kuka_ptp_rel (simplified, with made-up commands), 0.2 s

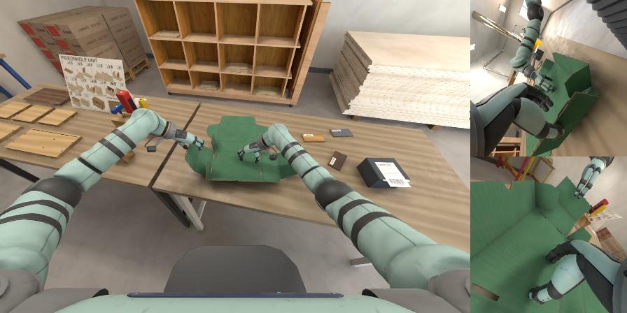R joints 47 14 -25 54 86 -82 -37, 544 -63 14, 1 1 -100, 21 98 1, 59, tips 13 2 104, 17 73 105, 3 74 105. L joints 45 46 -37 83 115 -75 -50, 524 172 120, 25 -11 -96, 4 99 -10, 38, tips 13 -12 105, 18 -63 105, 4 -62 105. Torso joints 334. Base. Head 0 49. Camera 89 0 609, 62 0 -78, 0 -100 0

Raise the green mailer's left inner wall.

R: PTP_REL {A1 -0.04, A2 0.49, A3 -0.06, A4 1.56, A5 0.26, A6 -0.91, A7 1.79}
R: GRIP(60.9)
R: SET_thumb({thumb_x 0.6, thumb_y -2.5, thumb_z 0.2})
R: SET_index({index_x 0.3, index_y 2.3, index_z 0.0})
R: SET_middle({middle_x 0.1, middle_y 2.8, middle_z -0.3})
L: PTP_REL {A1 0.84, A2 0.13, A3 1.44, A4 -1.99, A5 6.73, A6 -1.40, A7 2.07}
L: GRIP(56.8)
L: SET_thumb({thumb_x 0.0, thumb_y 10.4, thumb_z -1.0})
L: SET_index({index_x 0.0, index_y -9.3, index_z -0.4})
L: SET_middle({middle_x 0.0, middle_y -9.3, middle_z -0.4})
